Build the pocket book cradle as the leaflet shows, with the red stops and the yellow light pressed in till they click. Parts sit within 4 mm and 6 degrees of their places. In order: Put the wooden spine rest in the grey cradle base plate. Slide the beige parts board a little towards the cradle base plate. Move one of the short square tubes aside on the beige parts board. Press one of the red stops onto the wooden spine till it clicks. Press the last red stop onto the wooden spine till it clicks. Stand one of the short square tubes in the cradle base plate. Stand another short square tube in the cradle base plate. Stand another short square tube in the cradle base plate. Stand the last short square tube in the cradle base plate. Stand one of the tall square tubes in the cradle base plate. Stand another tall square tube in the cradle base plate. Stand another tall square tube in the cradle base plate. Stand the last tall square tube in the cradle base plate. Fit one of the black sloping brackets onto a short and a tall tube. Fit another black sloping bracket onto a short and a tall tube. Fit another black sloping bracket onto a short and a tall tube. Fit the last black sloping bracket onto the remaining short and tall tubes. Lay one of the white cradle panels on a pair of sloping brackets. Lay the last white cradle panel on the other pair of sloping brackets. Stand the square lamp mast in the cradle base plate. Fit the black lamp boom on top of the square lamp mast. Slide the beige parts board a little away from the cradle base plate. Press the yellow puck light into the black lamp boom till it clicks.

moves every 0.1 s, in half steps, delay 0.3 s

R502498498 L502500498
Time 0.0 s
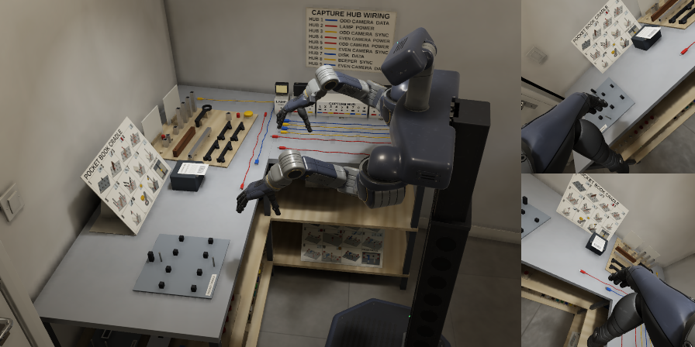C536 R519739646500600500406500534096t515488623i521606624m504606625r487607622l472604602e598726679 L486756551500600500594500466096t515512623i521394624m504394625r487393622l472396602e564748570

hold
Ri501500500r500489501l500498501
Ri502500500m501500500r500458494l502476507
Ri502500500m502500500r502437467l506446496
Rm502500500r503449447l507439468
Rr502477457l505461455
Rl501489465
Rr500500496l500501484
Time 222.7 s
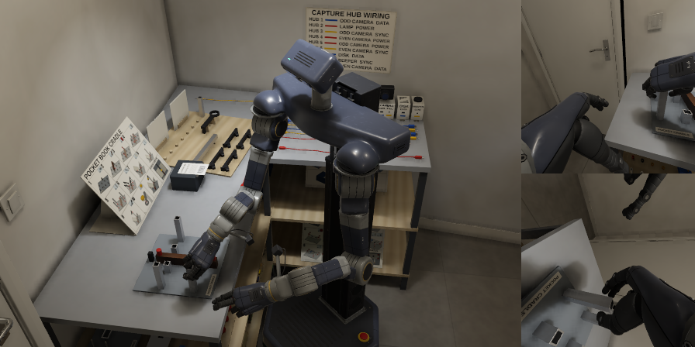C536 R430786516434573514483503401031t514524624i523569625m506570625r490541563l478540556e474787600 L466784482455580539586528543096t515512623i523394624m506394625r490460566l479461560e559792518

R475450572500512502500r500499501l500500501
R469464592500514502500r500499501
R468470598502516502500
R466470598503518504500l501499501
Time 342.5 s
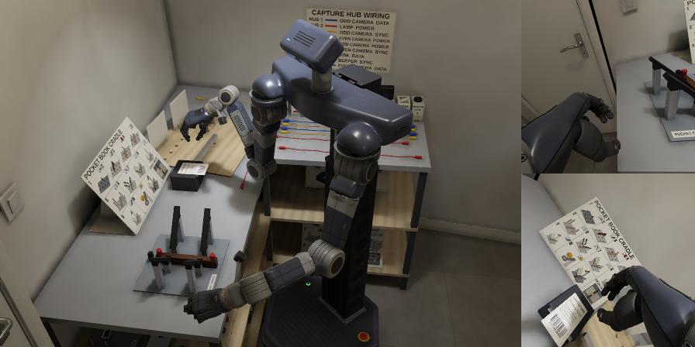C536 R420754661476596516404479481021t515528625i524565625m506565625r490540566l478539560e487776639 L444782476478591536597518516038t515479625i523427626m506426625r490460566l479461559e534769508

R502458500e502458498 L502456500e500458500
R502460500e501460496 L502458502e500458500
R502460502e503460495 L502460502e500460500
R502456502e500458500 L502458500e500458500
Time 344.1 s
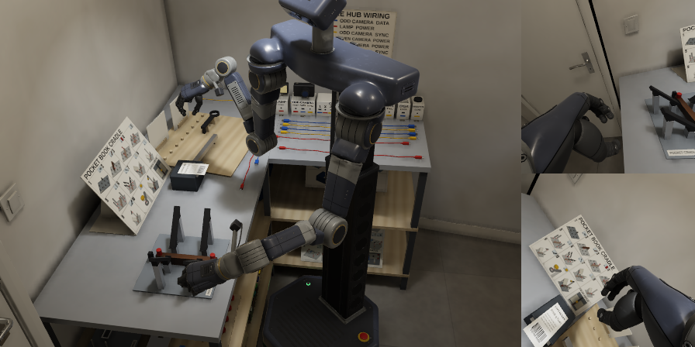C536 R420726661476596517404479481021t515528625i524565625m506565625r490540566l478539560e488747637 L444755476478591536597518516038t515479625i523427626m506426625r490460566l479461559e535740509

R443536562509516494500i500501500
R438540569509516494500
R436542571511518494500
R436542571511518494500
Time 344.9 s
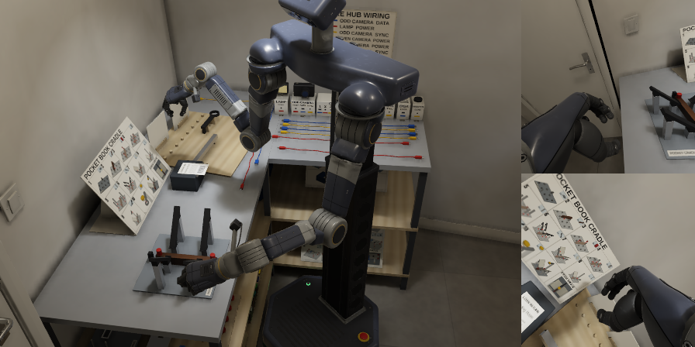C536 R402739682488595529401488497024t515528625i524566625m506567625r490540566l478539560e482744642 L444755477478591536597518516038t515479625i523427626m506426625r490460566l479461559e535740509

R437542573513518493500
R434542572513518495500
R436540569511518496500
R436540569511518494500
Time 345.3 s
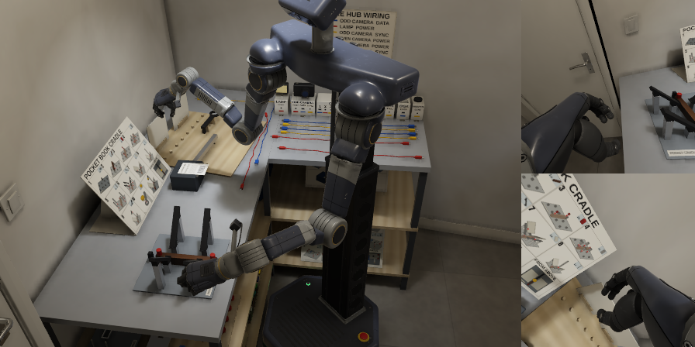C536 R388748698498593536401494511024t515528625i524566625m506567625r490540566l478539560e474740649 L444755477478591536597518516038t515479625i523427626m506426625r490460566l479461559e535740509

R438540569511516494500
R443538564511516496500
R460538555508514498500
R476538543506508499500
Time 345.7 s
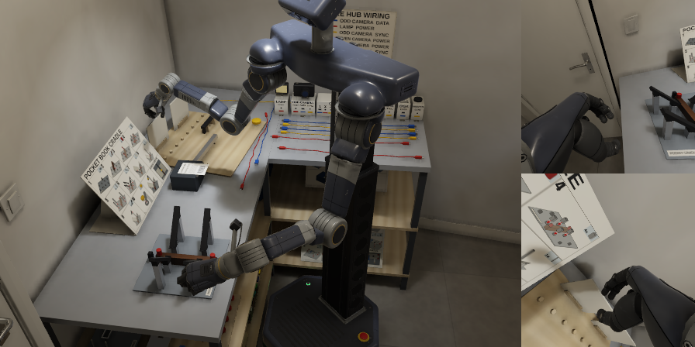C536 R374758714509590543403499524024t515528625i524566625m506567625r490540566l478539560e462732655 L444755477478591536597518516038t515479625i523427626m506426625r490460566l479461559e535740509

R493524526
R502506508
R504498501
hold
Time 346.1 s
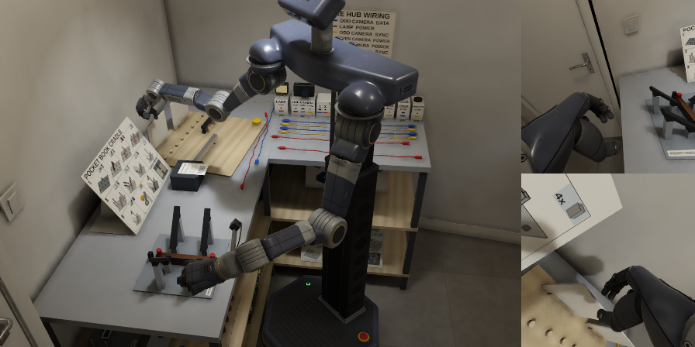C536 R365767726517587547406501533024t515528625i524566625m506567625r490540566l478539560e451719660 L444755477478591536597518516038t515479625i523427626m506426625r490460566l479461559e535740509

R502500502
R503514507500502500500
R507528517
R508532519
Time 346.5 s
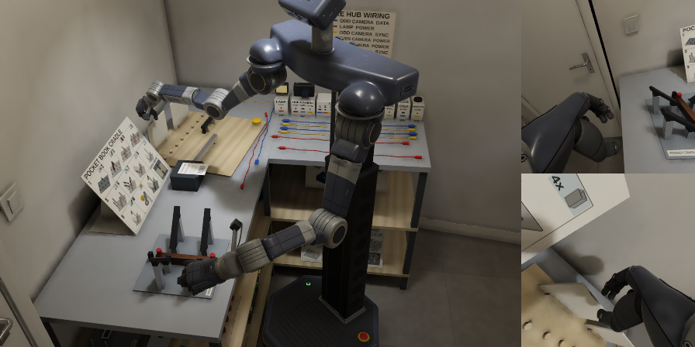C536 R365768727517587547406500533024t515528625i524566625m506567625r490540566l478539560e450719660 L444755477478591536597518516038t515479625i523427626m506426625r490460566l479461559e535740509

R507526517500500502500
R509522513
R508520511
R505510507
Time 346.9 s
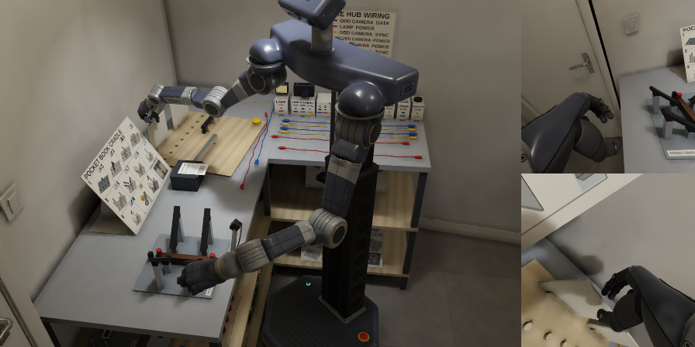C536 R365772730517587547406501534024t515528625i524566625m506567625r490540566l478539560e449716661 L444755477478591536597518516038t515479625i523427626m506426625r490460566l479461559e535740508

hold
hold
Rt500504500i500498500m500498500
Rt500506500i500495500m500495500
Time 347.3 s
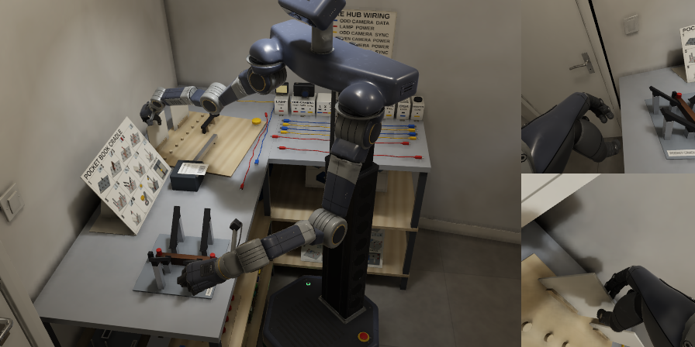C536 R366778733517587547406500534024t515528625i524566625m506567625r490540566l478539560e447713662 L444755477478591536597518516038t515479625i523427626m506426625r490460566l479461559e535740508

Rt500506500
Rt500506500i500495500m500495500
Rt500505500i500495500m500495500
Rt500505500i500495500m500495500
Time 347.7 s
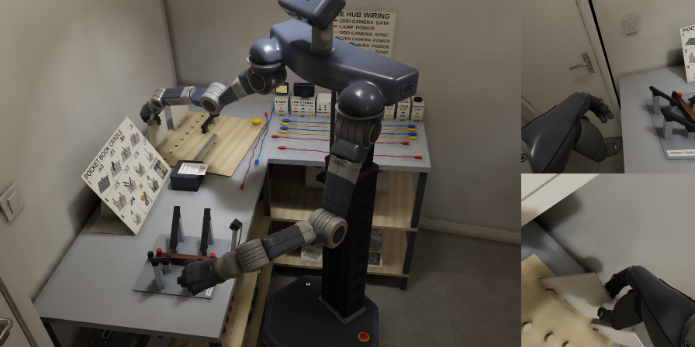C536 R366778733517587547406500534017t515532625i524563625m506563625r490540566l478539560e447713662 L444755477478591536597518516038t515479625i523427626m506426625r490460566l479461559e535740508

Rt500505500i500495500m500495500
Rt500506500i500495500m500495500
Rt500501500i500494500m500495500
Rt500506498i499498499m500498499
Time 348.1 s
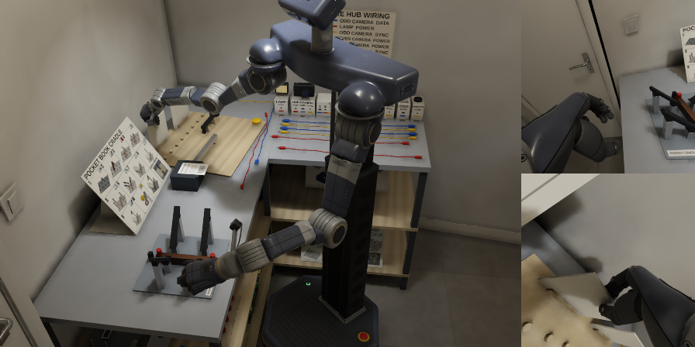C536 R366778733517587547406500534006t515537625i524558625m506558625r490540566l478539560e447713662 L444755477478591536597518516038t515479625i523427626m506426625r490460566l479461559e535740508

Rt501513495i499496497m500497497r500500498l501500498
Rt502519493i498495497m500496497r500500497
Rt502516494m500494497l501500497
R504490499i498492498r500500497
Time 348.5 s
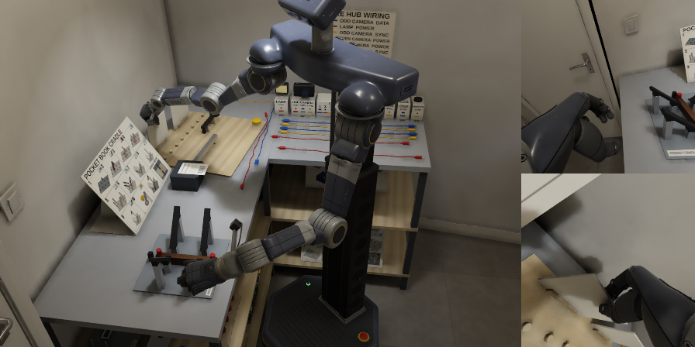C536 R366778733517587547406500534002t515538625i524555626m506555626r490540566l478539560e447713662 L444755477478591536597518516038t515479625i523427626m506426625r490460566l479461559e535740508

R504480499t501514495i499492497m499493497r500500497l501500497
R504470499r500500497
R504464499
R504462499r500501497l500500498
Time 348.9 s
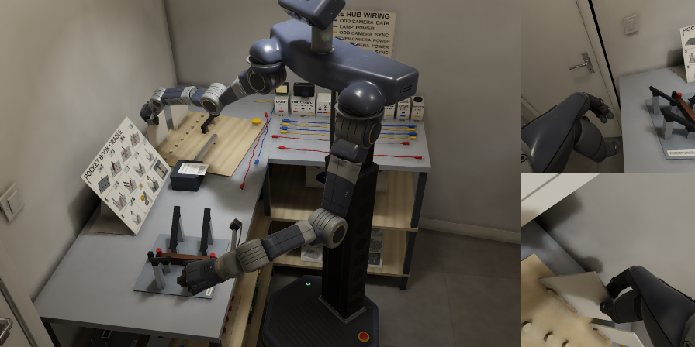C536 R366777733517587547406500534000t516541624i523556626m507556625r490540562l479539557e447714662 L444755477478591536597518516038t515479625i523427626m506426625r490460566l479461559e535740508

R504460497
R504472497
Rr500501498l500501498
hold
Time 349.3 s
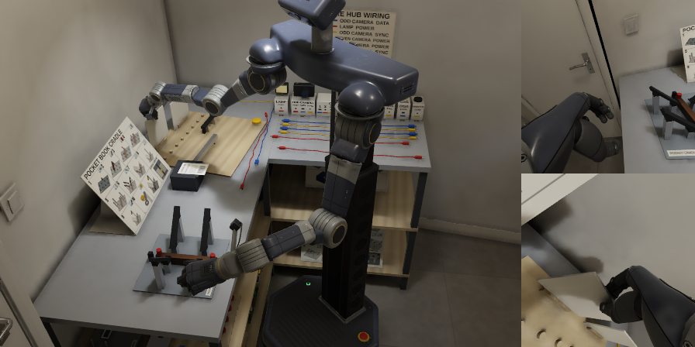C536 R366770733517587547406500534000t515540625i524555625m506556625r490540559l479539554e449716662 L444755477478591536597518516038t515479625i523427626m506426625r490460566l479461559e535740508

hold
Rr499501499l500501499
hold
R504494499
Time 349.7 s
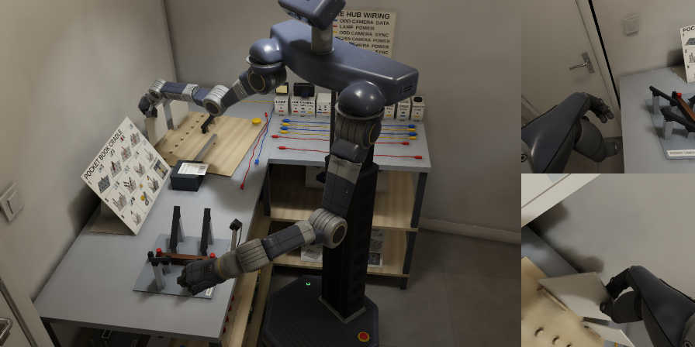C536 R366768733517587547406500534000t515540625i524555625m506556625r490541557l479540552e450716662 L444755477478591536597518516038t515479625i523427626m506426625r490460566l479461559e535740508

hold
R506496497
R506496497
R504496499
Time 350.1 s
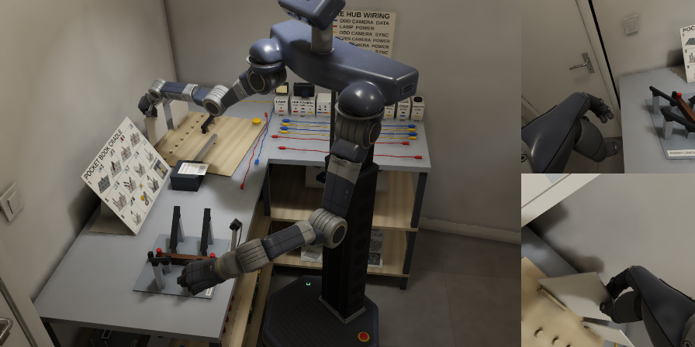C536 R366768733517587547406500534000t515540625i524555625m506556625r490542556l478541551e450716662 L444755477478591536597518516038t515479625i523427626m506426625r490460566l479461559e535740508

hold
Re502494508
Re507492515
Re510490520
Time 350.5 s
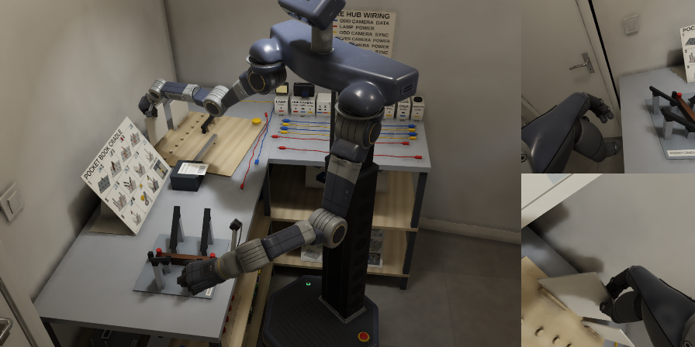C536 R366768733517587547406500534000t515540625i524555625m506556625r490542556l478541551e450717662 L444755477478591536597518516038t515479625i523427626m506426625r490460566l479461559e535740508

R504496499e508488523
Re508484523
Re507482523
Re506482521
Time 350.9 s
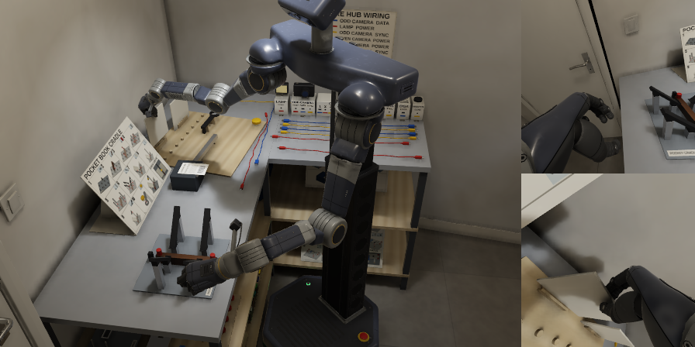C536 R366768733517586547406500534000t515540625i524555625m506556625r490542556l478541551e451715665 L444755477478591536597518516038t515479625i523427626m506426625r490460566l479461559e535740508

Re504480520
Re504478520
Re501476518
Re499476516
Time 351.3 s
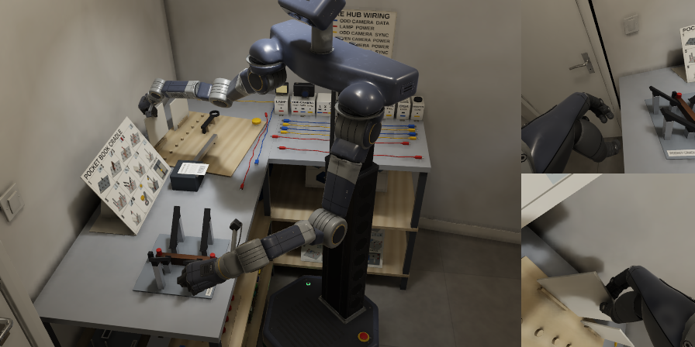C536 R366768733517586547406500534000t515540625i524555625m506556625r490542556l478541551e454712670 L444755477478591536597518516038t515479625i523427626m506426625r490460566l479461559e535740508

Re499474516
Re499474515
Re496474513
Re494474511
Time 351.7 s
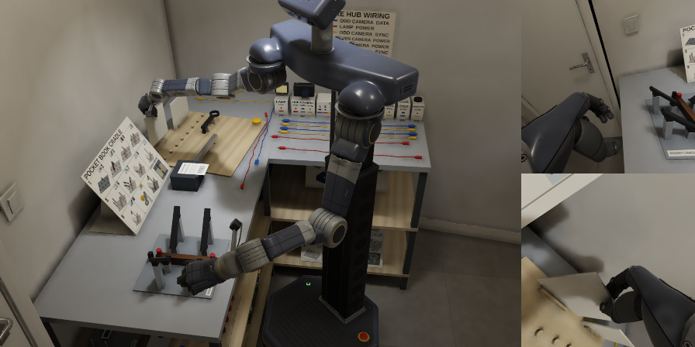C536 R366768733517586547406500534000t515540625i524555625m506556625r490542556l478541551e455708674 L444755477478591536597518516038t515479625i523427626m506426625r490460566l479461559e535740509

Re494472509
Re491472508
Re489470506
Re489472504
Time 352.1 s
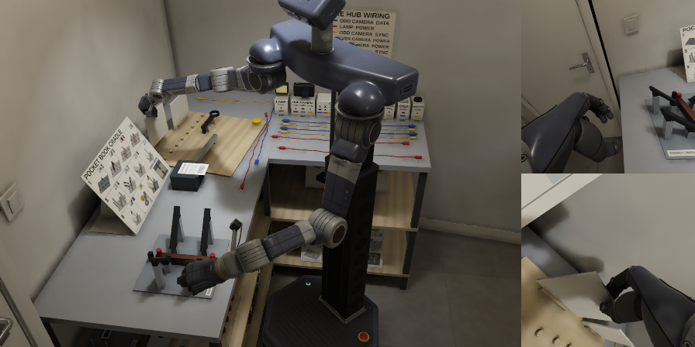C536 R366768733517586547406500534000t515540625i524555625m506556625r490542556l478541551e455702677 L444755477478591536597518516038t515479625i523427626m506426625r490460566l479461559e535740508

hold
hold
hold
R517470480499500496500e518474521
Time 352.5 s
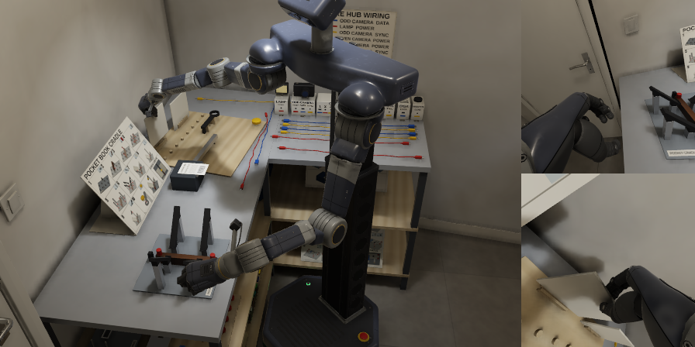C536 R366768733517586547406500534000t515540625i524555625m506556625r490542556l478541551e453696679 L444755477478591536597518516038t515479625i523427626m506426625r490460566l479461559e535740508

R531442461498500490500
R541424451496498489500
R544420443495498487500
R543420437495500485500e523446522
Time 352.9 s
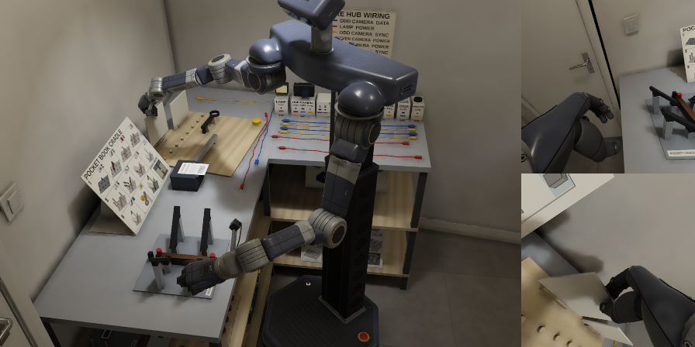C536 R368764730518586547406502534000t515540625i524555625m506556625r490542556l478541551e455693681 L444755477478591536597518516038t515479625i523427626m506426625r490460566l479461559e535740508

R540424431493502485500e513446514
R534434424491506485500e505454505
R528444415488510488500e494462499
R522460404486514489500
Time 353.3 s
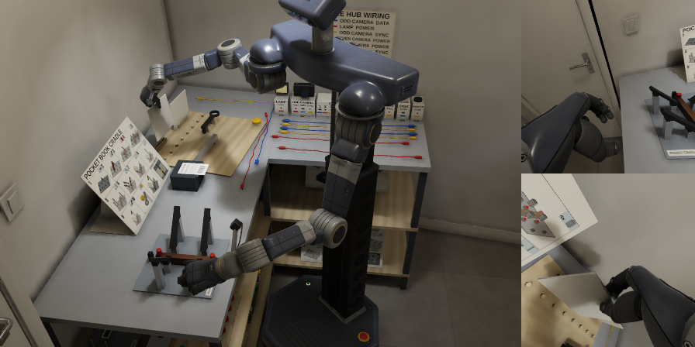C536 R376750719525586545406510532000t515540625i524555625m506556625r490542556l478541551e464682689 L445755477478591536597518516038t515479625i523427626m506426625r490460566l479461559e535740508

R517474397486516491500
R508486395486520492500
R504498395486522492500e452502473
R500504394487524494500e449504467
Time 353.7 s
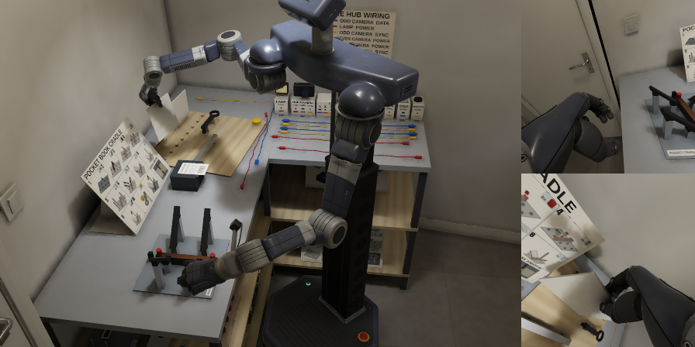C536 R382738698536587534410522538000t515540625i524555625m506556625r490542556l478541551e464674689 L444755477478591536597518516038t515479625i523427626m506426625r490460566l479461559e535740508

R500504394485524495500e450508465
R502504396485522495500t502515495i498492497m500493496r500501499l500501500e450510463
R503504398487522494500
R503504398487524494500
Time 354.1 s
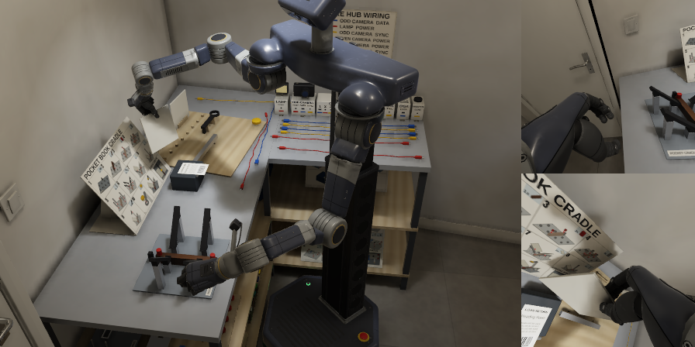C536 R382738675544588519419530550000t515540625i524555625m506556625r490542556l478541551e455674684 L444755477478591536597518516038t515479625i523427626m506426625r490460566l479461559e535740508

R501504398485524495500
R503506398485524495500e456514451
R503506398487522496500
R503506398487522496500
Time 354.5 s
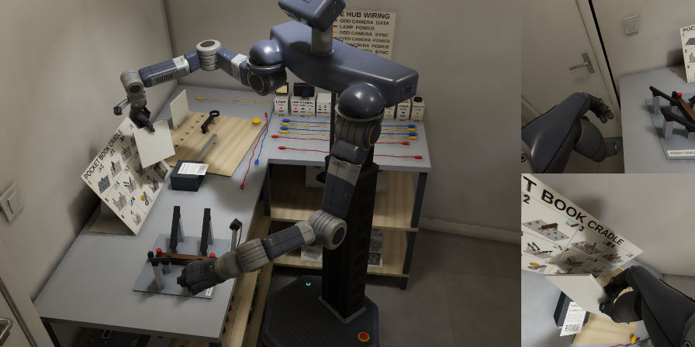C536 R382739655549587504428537559000t516540625i524555625m506555624r490543556l478542551e445677676 L444755477478591535597518516038t515479625i523427626m506426625r490460566l479461559e535741508

R503506398485524495500
R503504398485524495500m500495498e470516449
R503506400487522496500e469514445
R505504399487522496500e473512446
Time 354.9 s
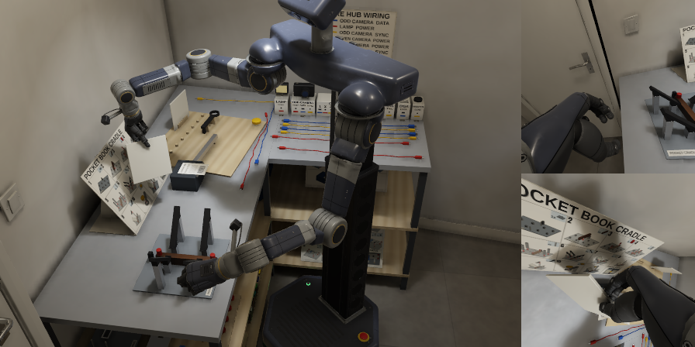C536 R381741632550585486440546566000t516540625i524555625m506555624r490543556l478542551e437680667 L444755477478591536597518516038t515479625i523427626m506426625r490460566l479461559e535740509

R505506397485522495500
R505506397485524495500
R507508399487524496500
R522512402487524494500
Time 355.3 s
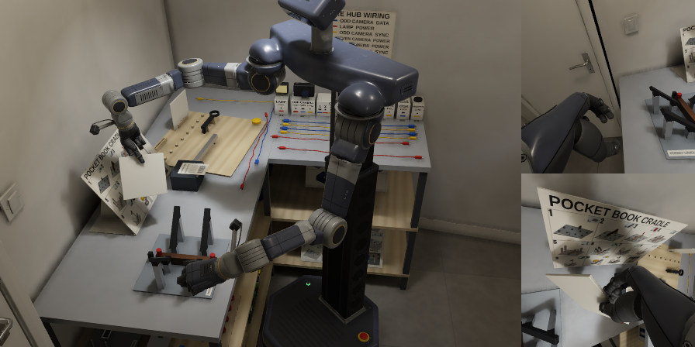C536 R381743606549581467456556570000t516540625i524555625m507555625r490543556l478542551e430684655 L444755477478591536597518516038t515479625i523427626m506426625r490460566l479461559e535740509

R540518411488524492500e493524463
R562526429492524489500e503532483
R579532446495524487500e509540496
R590538462497522484500e516546507
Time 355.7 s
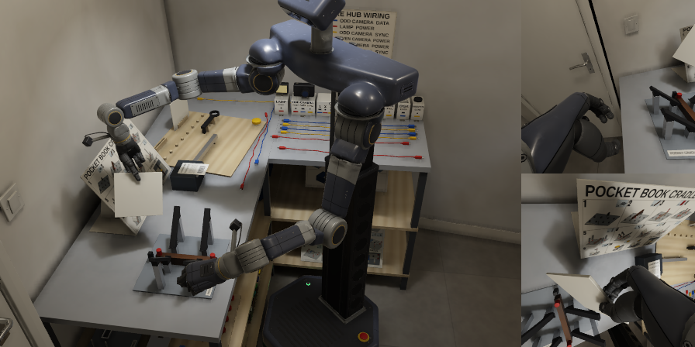C536 R383746583545574450472565571000t516540625i524555625m507555625r490543556l478542551e427689644 L444755476478591536597518516038t515479625i523427626m506426625r490460566l479461559e535740509

R595540475499520484500e521546514
R597540487499518484500e527550521
R597542495499520486500e534552528
R591542507499520486500e539552531
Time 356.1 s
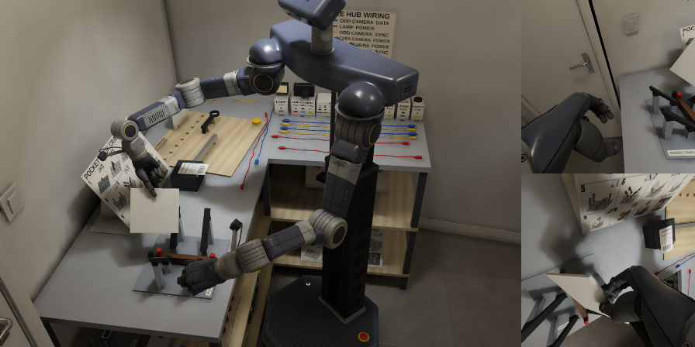C536 R400754571543568441491568572000t516540625i524555625m507555625r490543556l478542551e429697643 L444755476478591536597518516038t515479625i523427626m506426625r490460566l479461559e535740509

R580542513500516488500e541546531
R554546516498510492500e533536522
R525544515499504496500
R508528511
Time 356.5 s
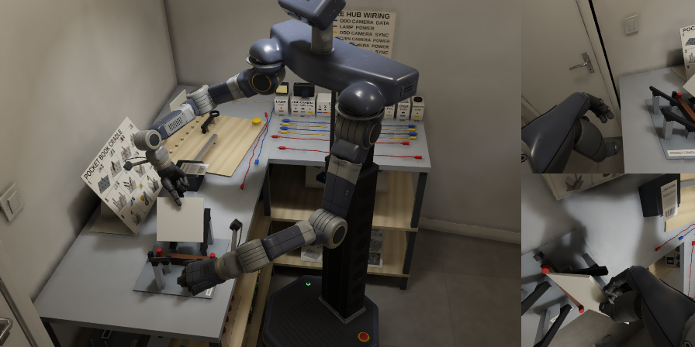C536 R420763570540564434509569572000t516540625i524555625m507555625r490543556l478542551e436708650 L444755476478591536597518516038t515479625i523427626m506426625r490460566l479461559e535740509

hold
hold
hold
hold
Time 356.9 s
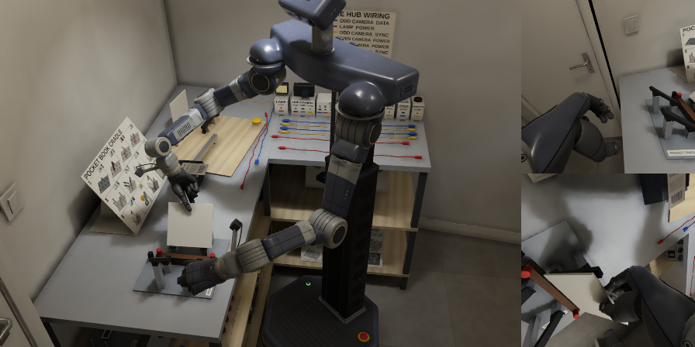C536 R425771573540562433513569571000t516540625i524555625m507555625r490543556l478542551e442714653 L444755476478591536597518516038t515479625i523427626m506426625r490460566l479461559e535740509

R502498502
R501500504
hold
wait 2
R502498502
